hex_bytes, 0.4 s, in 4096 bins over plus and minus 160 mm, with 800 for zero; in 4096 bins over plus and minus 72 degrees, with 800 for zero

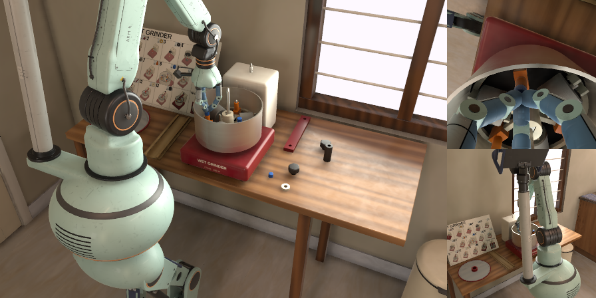R -66 780 1245, -1 100 -1, 59 1 81, 0, tips 0 -7 147, 7 4 147, -7 4 147. Base. Camera 979, -1 61 79, 100 2 0

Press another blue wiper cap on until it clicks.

8008028A5800800800A988009686D766871863698E714649800800800
